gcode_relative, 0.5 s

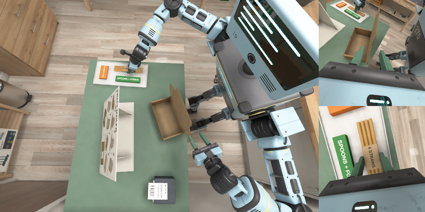R 610 -347 870, 40 -14 -90, -31 -95 1, 44. L 373 210 1091, 6 -84 -55, -100 -8 2, 44. Base. Camera 586 209 1770, -12 -26 -96, -97 25 5

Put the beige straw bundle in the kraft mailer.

T1 G91 G1 X-11.8 Y0.6 Z25.4 A-0.1 B0.0 C8.9 S42.2
